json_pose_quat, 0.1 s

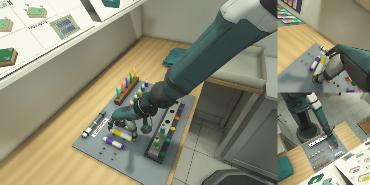R 660 209 882, 4 19 -98, 100 7 6, 56, tips 15 0 125, 15 98 125, 7 44 67. Camera 433 451 1383, 38 -62 -68, -87 -49 -4
{"arm": {"position": [0.660, 0.209, 0.882], "rotation": [0.051, -0.678, -0.728, -0.086], "gripper": 0.056, "thumb": [0.015, 0.000, 0.125], "index": [0.015, 0.098, 0.125], "middle": [0.007, 0.044, 0.067]}}

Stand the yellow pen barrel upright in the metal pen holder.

{"arm": {"position": [0.639, 0.164, 0.902], "rotation": [0.040, -0.680, -0.730, -0.062], "gripper": 0.042, "thumb": [0.016, 0.014, 0.125], "index": [0.015, 0.084, 0.128], "middle": [0.007, 0.044, 0.064]}}
